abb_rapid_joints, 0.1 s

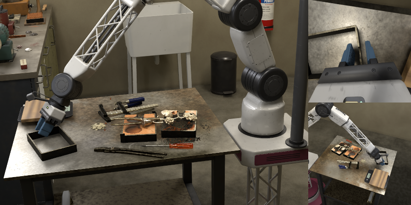R joints -11 22 19 96 44 8 128, 961 198 27, 57 21 -79, 34 -94 0, 30. Camera 768 1829 752, -13 -92 -37, -99 16 -5
MoveAbsJ [-10.7,22.0,19.3,95.6,44.4,8.2,128.4], vmax, fine, tool0;
g_MoveTo 30.5;

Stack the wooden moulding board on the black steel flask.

MoveAbsJ [-10.7,22.1,18.5,96.0,43.7,8.6,129.2], vmax, fine, tool0;
